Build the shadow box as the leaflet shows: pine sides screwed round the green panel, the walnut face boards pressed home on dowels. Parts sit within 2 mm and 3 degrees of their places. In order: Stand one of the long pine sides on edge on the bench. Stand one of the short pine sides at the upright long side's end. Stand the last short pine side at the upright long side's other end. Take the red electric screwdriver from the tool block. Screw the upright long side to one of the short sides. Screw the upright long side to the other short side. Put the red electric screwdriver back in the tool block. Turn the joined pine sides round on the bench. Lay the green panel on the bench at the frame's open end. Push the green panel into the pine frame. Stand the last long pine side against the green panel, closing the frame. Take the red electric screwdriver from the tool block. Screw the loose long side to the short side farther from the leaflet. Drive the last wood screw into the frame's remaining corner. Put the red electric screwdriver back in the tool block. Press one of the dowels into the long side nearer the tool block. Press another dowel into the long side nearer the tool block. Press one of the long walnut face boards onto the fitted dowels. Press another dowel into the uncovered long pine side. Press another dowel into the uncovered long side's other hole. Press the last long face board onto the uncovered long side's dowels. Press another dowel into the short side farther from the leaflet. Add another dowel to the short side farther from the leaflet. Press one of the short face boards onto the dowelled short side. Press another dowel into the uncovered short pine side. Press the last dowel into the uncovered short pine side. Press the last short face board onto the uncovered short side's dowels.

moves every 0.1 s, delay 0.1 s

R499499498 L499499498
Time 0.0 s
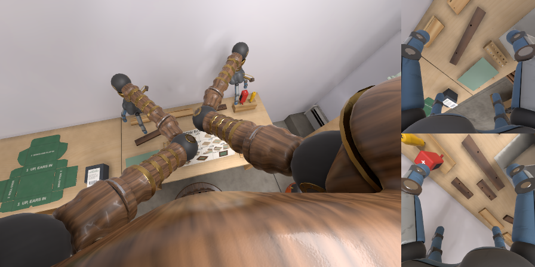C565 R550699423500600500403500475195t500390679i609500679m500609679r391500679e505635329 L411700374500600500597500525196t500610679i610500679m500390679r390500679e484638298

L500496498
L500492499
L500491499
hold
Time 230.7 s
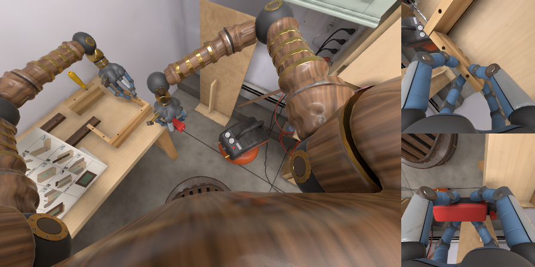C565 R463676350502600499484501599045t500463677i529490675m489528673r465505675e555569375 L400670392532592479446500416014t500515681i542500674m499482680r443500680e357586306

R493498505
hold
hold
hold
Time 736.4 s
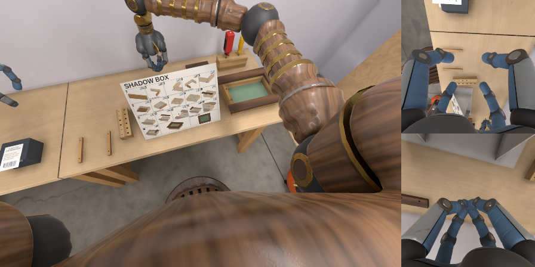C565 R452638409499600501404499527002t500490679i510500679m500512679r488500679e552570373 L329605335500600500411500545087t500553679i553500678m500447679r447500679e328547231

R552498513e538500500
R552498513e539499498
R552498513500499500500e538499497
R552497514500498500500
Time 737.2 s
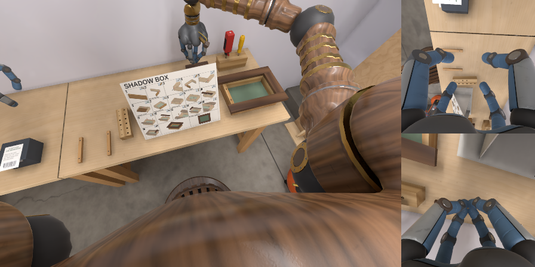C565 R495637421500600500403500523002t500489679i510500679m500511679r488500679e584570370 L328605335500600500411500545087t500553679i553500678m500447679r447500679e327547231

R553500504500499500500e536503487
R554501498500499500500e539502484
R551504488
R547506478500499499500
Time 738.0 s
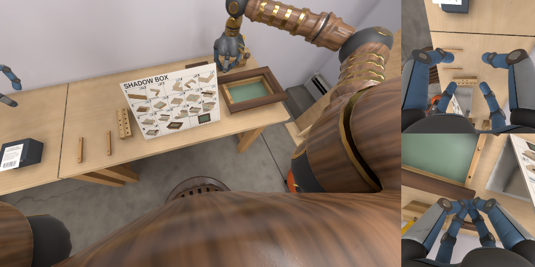C565 R533642407500600501402500520002t500489679i510500679m500511679r488500679e620574352 L328604335500600500411500545087t500553679i553500678m500447679r447500679e327547231

R511525480e512515488
R505523492e502513496
R501514498499500500500
R500504499
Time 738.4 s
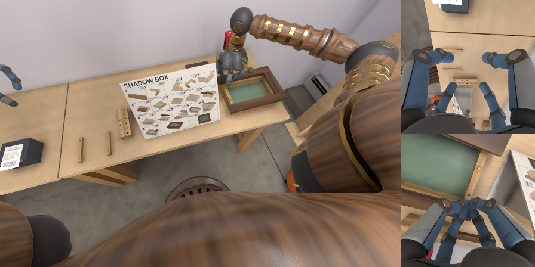C565 R537652399500600500402500520002t500489679i510500679m500511679r488500679e627580345 L328604335500600500411500545087t500553679i553500678m500447679r447500679e327547231

hold
Rr513500492
hold
R500504500 L501499499
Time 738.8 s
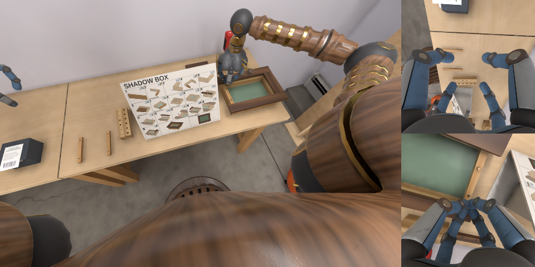C565 R537652399500600500402500520002t500489679i510500679m500511679r488500679e627580346 L328604335500600500411500545087t500553679i553500678m500447679r447500679e327547231

R499510499
R500512499
R501512499
R501510499
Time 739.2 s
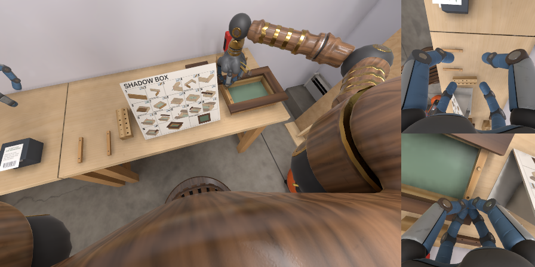C565 R537657399500600500402500520002t500489679i510500679m500511679r488500679e626583345 L328604335500600500411500545087t500553679i553500678m500447679r447500679e327547231

R501507499
R501504499
R501503499
R501503499
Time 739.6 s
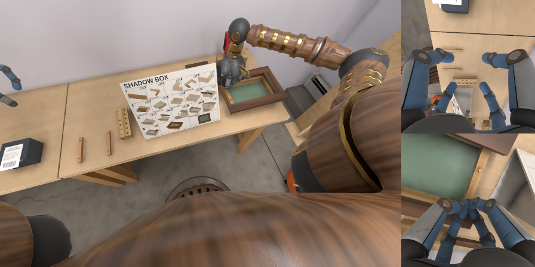C565 R537660399500600500402500520002t500489679i510500679m500511679r488500679e626585345 L328604335500600500411500545087t500553679i553500678m500447679r447500679e327547231

R501503499
R501502499
R501502499
R501502499
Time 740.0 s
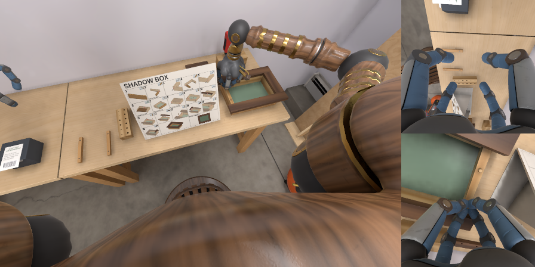C565 R537661399500600500402500520002t500489679i510500679m500511679r488500679e626586345 L328604335500600500411500545087t500553679i553500678m500447679r447500679e327547231

hold
R500501499
hold
R501501499
hold
Rt500505497i492500495m500490494r510500494
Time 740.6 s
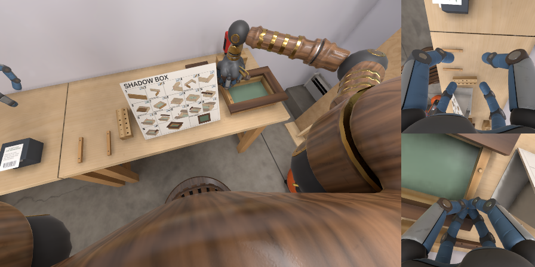C565 R537661399500600500402500520002t500489679i510500679m500511679r488500679e626586345 L328604335500600500411500545087t500553679i553500678m500447679r447500679e327547231

Rt500502499i497500498m500497498r503500498
Rt500499500i501500500m500501500r499500500
Rt500499500i501500500m500501500r499500500
Rt500498500i502500500m500502500r499500500
Rr499500500
hold
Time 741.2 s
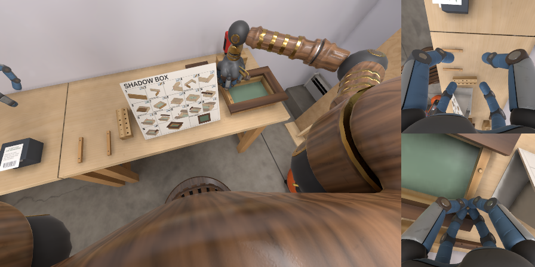C565 R537662399500600500402500520007t500487679i513500679m500514679r486500679e626586345 L328604335500600500411500545087t500553679i553500678m500447679r447500679e327547231

R500499499
R500498499
R501497499
R501497500
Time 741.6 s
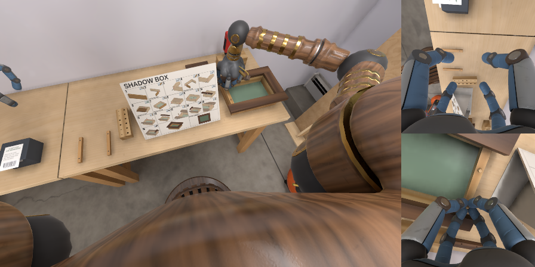C565 R537661399500600500402500520008t500486679i513500679m500514679r485500679e626586345 L328604335500600500411500545087t500553679i553500678m500447679r447500679e327547231

R501497500
R501497499i501500500r501500500
hold
hold
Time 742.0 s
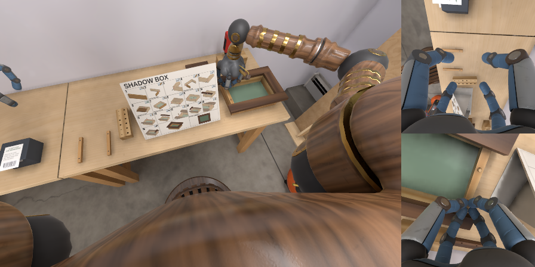C565 R537660399500600500402500520008t500486679i513500679m500514679r485500679e626585345 L328604335500600500411500545087t500553679i553500678m500447679r447500679e327547231

hold
Rt500505500i495500500m500495500r506500500
hold
Rt500506500i495500500m500495500r502500500
Rt500503499i497500499m500497499r504500498
Rt500515490i479500486m500479486r522500485
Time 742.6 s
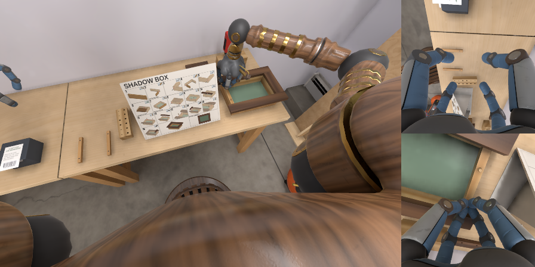C565 R537660399500600500402500520003t500489681i512500681m500512680r488500680e626585345 L328604335500600500411500545087t500553679i553500678m500447679r447500679e327547231

Rt500527480i462500470m501463470r539500470
Rt500530477i461500467m500459465r543500464
Rt500527480i464500470m501463469r539501468
R500502499t500523483i468499475m501467474r535501473
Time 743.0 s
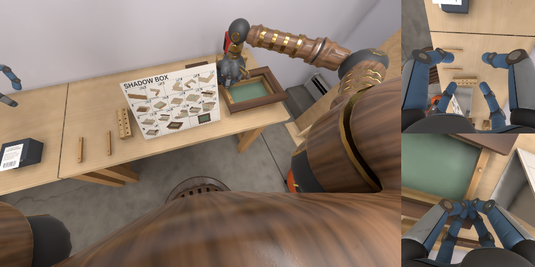C565 R537660399500600500402500520000t500492678i507501677m499508678r491499678e626585345 L328604335500600500411500545087t500553679i553500678m500447679r447500679e327547231

R500503499t500520486i473499480m501472479r530501478
R501505499t500517489i478500485m501476484r526501483
R501507499t500514492i483500489m502482488r520500487e498501501
R501510499t500509494i489500493m502487492r514501492
R500512499t500505497i495500497m502493496r508501496
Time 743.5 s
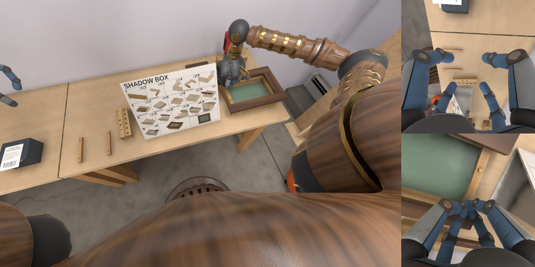C565 R537661400500600500402500520000t500491679i507500677m498508678r491500678e626585345 L328605335500600500411500545087t500553679i553500678m500447679r447500679e327547232

R500513499i496500498m503494497r507501497
R501515498r507501496
R501517498
R501517498
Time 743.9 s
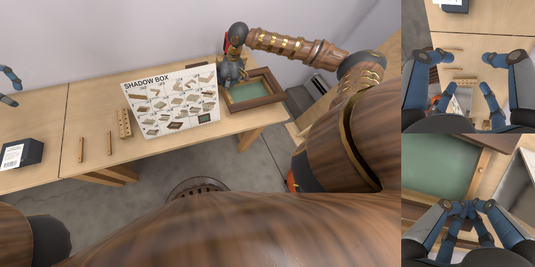C565 R537663400500600501402500520000t500491678i507500677m498508677r491499679e626586346 L328605336500600500411500545087t500553679i553500678m500447679r447500679e327548232

R501518499
R501517499i493499496m502493496r509501495
R501517498t500507497i491499496m502492496r510501495
R501517498t500508496i490499495m502491495r511501494
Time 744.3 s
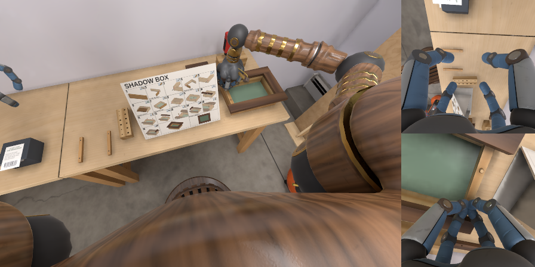C565 R537665401500600501402500520000t500490679i509501678m498509678r491499678e626588346 L328605336500600500411500545087t500553679i553500678m500447679r447500679e327548233

hold
hold
R501512498t500504498i495499497m501495497r506501497
R501507498t500500501i499500500m500500501r500500501
R501504498t500499500i501500500m500501500r499500500
